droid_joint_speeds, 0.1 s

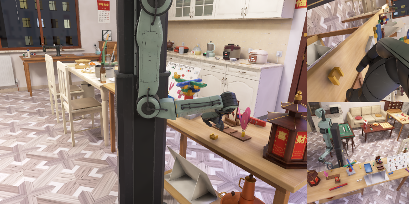R joints -75 -8 108 51 -97 -136, -3 371 72, -27 56 -79, -90 -43 0, 29, tips 20 23 148, 20 90 150, 8 53 89, -14 48 79. Torso joints 721. Base. Camera 956 -271 556, -91 28 -31, 29 96 2

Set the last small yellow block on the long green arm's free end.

[0.05, -0.04, -0.12, -0.01, 0.06, -0.15, 0.75, 0.000, 0.000, 0.000, 0.000, 0.000, 0.000, 0.000, 0.000, 0.000, 0.000, 0.000, 0.000, -0.001, 0.000, 0.000, 0.00]
